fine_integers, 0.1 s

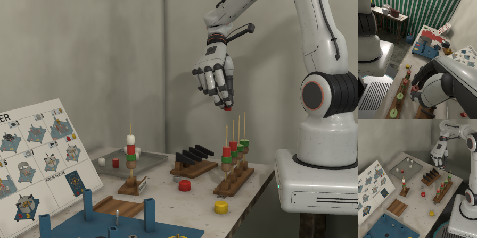R 328 -246 248, -27 10 -96, 35 94 0, 15, tips 21 50 176, 33 86 178, 9 85 178, -14 59 86, -30 57 78. Base. Camera 278 1291 522, 13 -97 -21, -99 -13 0
32824,-24577,24830,-5149,-28103,-714,1459,2122,4957,17645,3347,8584,17796,877,8506,17798,-1370,5876,8598,-3035,5679,7818,0,0,0

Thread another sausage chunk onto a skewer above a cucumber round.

29754,-22843,24889,-3951,-28186,-610,20,2158,5307,17551,3374,8457,17803,875,8318,17720,-1381,5897,8568,-2992,5676,7816,-13,3,0
